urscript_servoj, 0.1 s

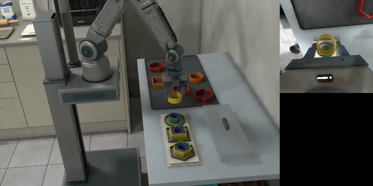R joints 27 30 0 121 0 30 63, 437 -198 101, -1 0 -100, 100 0 -1, 66. Torso joints 551. Base. Camera 255 -1524 949, 1 85 -52, 100 -5 -6
servoj([0.4765, 0.5245, -0.0061, 2.1057, -0.0035, 0.5152, 1.0936])
rq_move(101)
set_torso([0.551])
set_base([0.000, 0.000, 0.0000])

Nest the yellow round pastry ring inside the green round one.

servoj([0.5841, 0.5713, -0.0114, 2.0423, -0.0037, 0.5296, 0.9830])
rq_move(112)
set_base([0.000, 0.000, -0.0002])
